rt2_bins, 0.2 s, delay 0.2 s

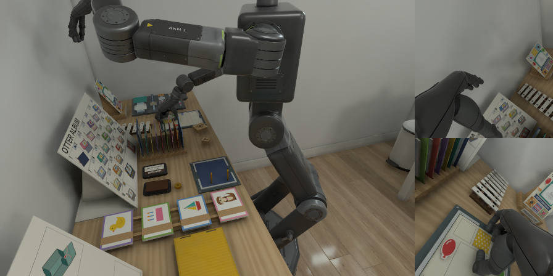R 438 -249 803, 3 -1 -100, 93 36 3, 26, tips 16 19 107, 16 75 108, 6 44 68, -10 41 61, -22 40 55. L 562 -6 1268, 1 -5 -100, -100 6 -1, 96, tips 15 12 123, 21 -106 124, 4 -106 125, -13 -107 122, -28 -104 102. Base. Camera 41 830 1419, 15 -83 -54, -99 -15 -5

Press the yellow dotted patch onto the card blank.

0 122 126 132 127 136 128 187 128 128 128 128 128 128 128 127 130 128 128 130 129 128 129 128 128 128 128 128 128 0 128 128 128 128 128 128 128 128 128 128 128 128 128 128 128 128 128 128
